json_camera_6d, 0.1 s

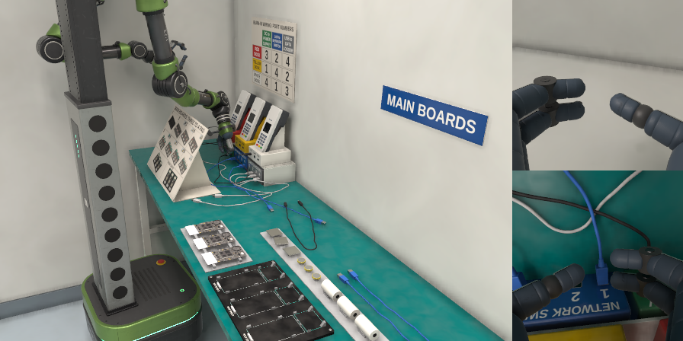R -131 -74 2055, 2 88 47, -44 -42 80, 22, tips 0 -20 130, 12 19 131, -12 18 131. L -323 -547 2127, 82 -38 43, 16 87 47, 21, tips 0 19 129, 12 -19 130, -12 -18 131. Base. Camera 1557, 0 -93 -38
{"right": {"position": [-0.131, -0.074, 2.055], "rotation": [-0.899, 0.223, -0.376, -0.437, -0.415, 0.798], "gripper": 0.022, "thumb": [0.000, -0.020, 0.130], "index": [0.012, 0.019, 0.131], "middle": [-0.012, 0.018, 0.131]}, "left": {"position": [-0.323, -0.547, 2.127], "rotation": [0.550, 0.318, -0.772, 0.157, 0.869, 0.469], "gripper": 0.021, "thumb": [0.000, 0.019, 0.129], "index": [0.012, -0.019, 0.130], "middle": [-0.012, -0.018, 0.131]}, "base": [0.000, 0.000, 0.000]}

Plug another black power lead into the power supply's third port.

{"right": {"position": [-0.131, -0.086, 2.017], "rotation": [-0.991, 0.129, -0.036, -0.099, -0.526, 0.844], "gripper": 0.022, "thumb": [0.000, -0.020, 0.130], "index": [0.012, 0.019, 0.131], "middle": [-0.012, 0.018, 0.131]}, "left": {"position": [-0.323, -0.547, 2.127], "rotation": [0.550, 0.318, -0.772, 0.156, 0.869, 0.470], "gripper": 0.021, "thumb": [0.000, 0.020, 0.128], "index": [0.012, -0.019, 0.130], "middle": [-0.012, -0.019, 0.131]}, "base": [0.000, 0.000, 0.000]}
